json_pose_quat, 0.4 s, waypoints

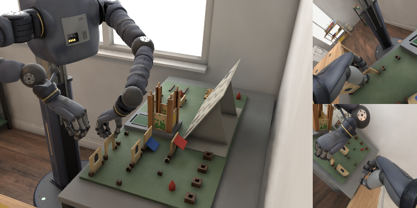R 481 -300 214, 0 0 -100, 86 50 0, 17, tips 15 31 125, 21 63 125, 4 62 126, -13 63 121, -28 65 109. L 442 -118 98, -1 0 -100, 98 21 -1, 16, tips 15 -31 125, 21 -62 125, 4 -62 125, -13 -63 122, -28 -65 109. Base. Camera 1214 -785 784, -56 68 -48, 76 65 2
{"right": {"position": [0.481, -0.300, 0.214], "rotation": [0.001, -0.498, -0.867, -0.002], "gripper": 0.017, "thumb": [0.015, 0.031, 0.125], "index": [0.021, 0.063, 0.125], "middle": [0.004, 0.062, 0.126], "ring": [-0.013, 0.063, 0.121], "little": [-0.028, 0.065, 0.109]}, "left": {"position": [0.442, -0.118, 0.098], "rotation": [0.002, -0.628, -0.779, 0.003], "gripper": 0.016, "thumb": [0.015, -0.031, 0.125], "index": [0.021, -0.062, 0.125], "middle": [0.004, -0.062, 0.125], "ring": [-0.013, -0.063, 0.122], "little": [-0.028, -0.065, 0.109]}, "base": [0.000, 0.000, 0.000]}

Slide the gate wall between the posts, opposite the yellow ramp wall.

{"right": {"position": [0.480, -0.300, 0.214], "middle": [0.004, 0.062, 0.125], "ring": [-0.013, 0.062, 0.121]}, "left": {"position": [0.442, -0.118, 0.093], "gripper": 0.010, "thumb": [0.015, -0.036, 0.125], "index": [0.021, -0.058, 0.125], "middle": [0.004, -0.059, 0.126], "ring": [-0.013, -0.059, 0.122], "little": [-0.028, -0.060, 0.109]}, "base": [0.000, 0.000, -0.001]}
